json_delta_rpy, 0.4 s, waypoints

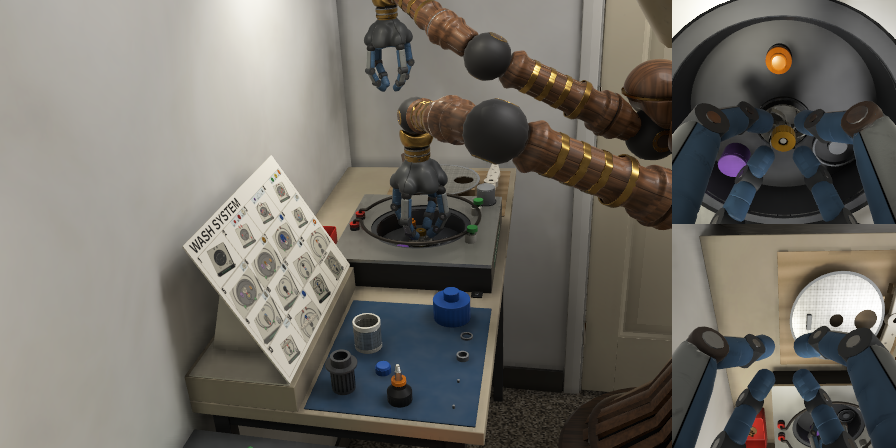R 736 -478 1168, 0 0 -100, -62 78 0, 33, tips 0 -26 179, 27 0 179, 0 26 179, -27 0 179. L 637 -47 922, 0 0 -100, -43 -90 0, 35, tips 0 27 179, 28 0 179, 0 -27 179, -27 0 179. Camera 507 1494 1679, 19 -88 -43, -98 -17 -10

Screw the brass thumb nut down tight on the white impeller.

{"right": {"position": {"x": 0.3, "y": 0.4, "z": -0.1}, "rotation": {"roll": -0.1, "pitch": 0.0, "yaw": 0.0}, "thumb": {"thumb_x": 0.0, "thumb_y": 0.1, "thumb_z": -0.3}, "index": {"index_x": 0.7, "index_y": 0.0, "index_z": 0.0}, "middle": {"middle_x": 0.0, "middle_y": -0.1, "middle_z": 0.0}, "ring": {"ring_x": -0.6, "ring_y": 0.2, "ring_z": -0.2}}, "left": {"position": {"x": 0.7, "y": 0.3, "z": 0.2}, "rotation": {"roll": 0.0, "pitch": 0.1, "yaw": -1.7}, "grip": 0.13, "thumb": {"thumb_x": 0.0, "thumb_y": -5.0, "thumb_z": 0.0}, "index": {"index_x": -5.0, "index_y": 0.0, "index_z": 0.0}, "middle": {"middle_x": 0.0, "middle_y": 5.0, "middle_z": 0.0}, "ring": {"ring_x": 5.0, "ring_y": 0.0, "ring_z": 0.0}}}
